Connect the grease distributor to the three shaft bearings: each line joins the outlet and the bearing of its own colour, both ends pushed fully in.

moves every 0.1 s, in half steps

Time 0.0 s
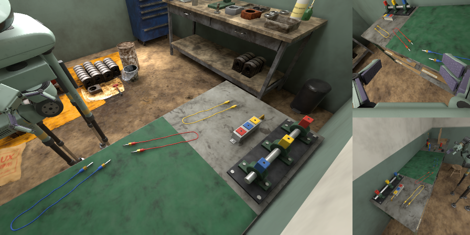C548 R379602349583555490469530410120e270635336

hold
R500494500
R500482500e500482500
R500466500e500466500
R500452500e500452500
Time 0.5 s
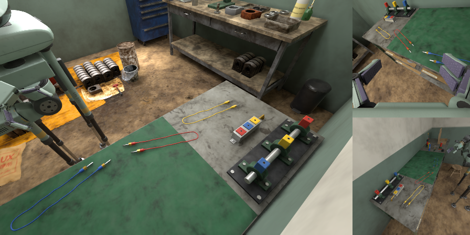C548 R379596349583555490469530410120e270630336

R500448500e501448498
R500456500e503456499
R500460500e500460500
R500464500e499464502
R500476500e498474503
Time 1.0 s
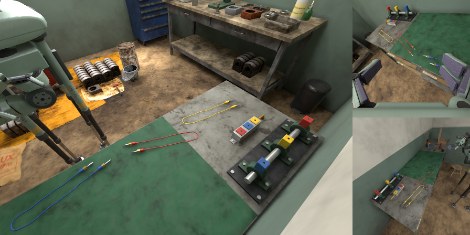C548 R379585349583555490469530410120e270618336

Re500494500
hold
hold
hold
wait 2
B501503500
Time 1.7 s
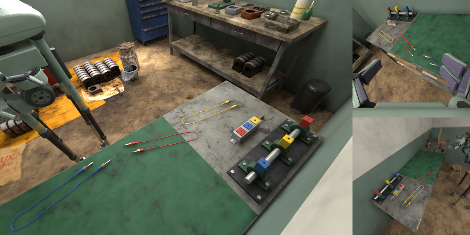C548 R379584349583555490469530410120e270618336

B501507500
B502511500
B503514500
B504517500
B504521500
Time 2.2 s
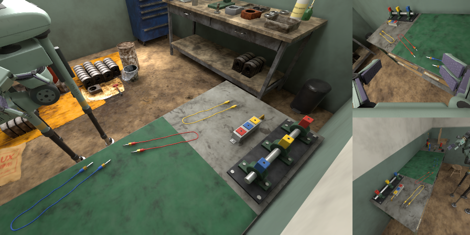C548 R383584352583555490469531410120e276618340

B505524500
B505527500
B506530500
B507533500
B507535500
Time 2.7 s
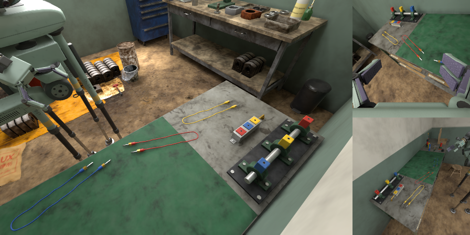C548 R397584361583555490469530410120e288618348

B507537500
B508540500
B508541500
B509543500
B509544500
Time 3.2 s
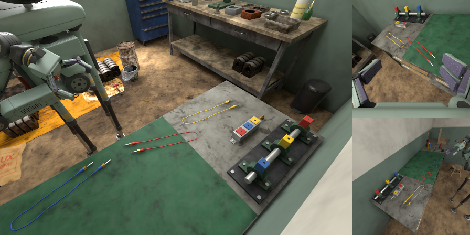C548 R414584374583555490469530410120e306618361

B509544500
B509545500
B509545501
B509545501
B509544500
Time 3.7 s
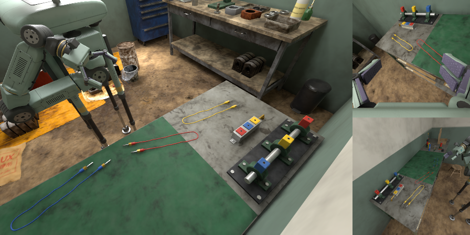C548 R435584388583555490469530410120e327617375

B509544500
B508543500
B508541500
B508539500
B508538500
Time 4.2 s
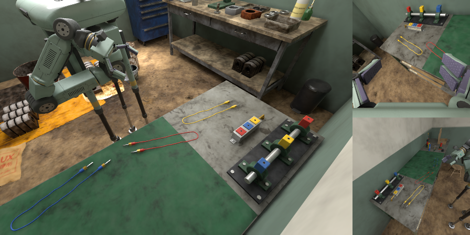C548 R454584402583555490469530410120e345617389

B507536500
B507534500
B506532500
B506529500
B505525500
